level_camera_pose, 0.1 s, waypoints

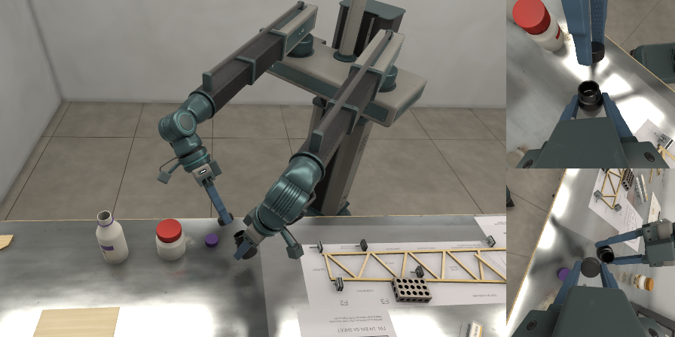R -25 665 560, 48 77 -42, 23 -58 -78, 36. L 29 706 501, -26 94 21, 64 1 77, 43. Camera 772, 4 67 74, 100 -6 0
R494666390548577458523442422036 L507676375474594521564501577043

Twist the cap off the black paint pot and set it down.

R496670397541584464492464407000 L507676374468594514553506584033
